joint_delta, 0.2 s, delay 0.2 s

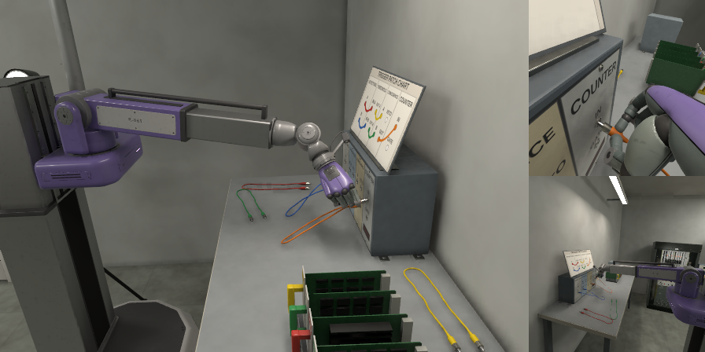R joints 14 84 228 -36 -51 98, 853 -273 121, 50 3 -87, 6 -100 0, 0, tips 18 38 104, 19 56 103, 7 32 69, -8 29 64, -17 31 56. Torso joints 704. Base. Camera 628 -1193 589, -2 93 -37, 100 0 -5

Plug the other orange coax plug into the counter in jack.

R500502500501499499500t504523480i505480483m500500500r499500498l500500501 B500500500
